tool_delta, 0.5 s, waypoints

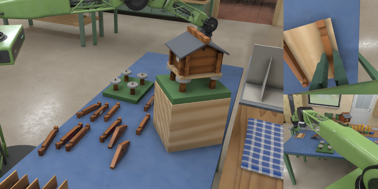R 377 664 1580, 0 100 0, 30 0 95, 13. Base. Camera 676, 1 49 87, 100 -2 0

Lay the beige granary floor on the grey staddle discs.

R550456449500499481487 B500500500
